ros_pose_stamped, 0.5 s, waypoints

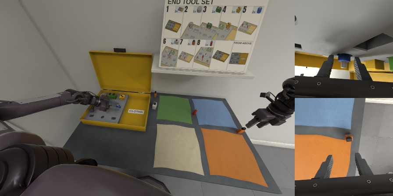R 589 -398 133, 0 0 -100, 38 -92 0, 50. L 482 413 53, 49 -62 -61, 78 62 0, 46. Base. Head 22 45. Camera 131 31 609, 65 26 -71, 37 -93 0
right_pose: {position: {x: 0.5890, y: -0.3981, z: 0.1334}, orientation: {x: 0.981, y: 0.195, z: 0.001, w: 0.001}}
right_gripper: {position: 0.0499}
left_pose: {position: {x: 0.4824, y: 0.4125, z: 0.0532}, orientation: {x: 0.389, y: 0.810, z: -0.190, w: 0.396}}
left_gripper: {position: 0.0458}
base: {forward: 0.0000, left: 0.0000, turn_left: 0.000}
head: {pan: 0.382, tilt: 0.784}

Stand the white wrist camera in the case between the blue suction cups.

right_pose: {position: {x: 0.5892, y: -0.3990, z: 0.1329}, orientation: {x: 0.981, y: 0.195, z: 0.001, w: 0.000}}
left_pose: {position: {x: 0.4805, y: 0.4172, z: 0.0882}, orientation: {x: 0.388, y: 0.811, z: -0.190, w: 0.395}}
left_gripper: {position: 0.0618}
base: {forward: -0.0003, left: 0.0003, turn_left: 0.000}
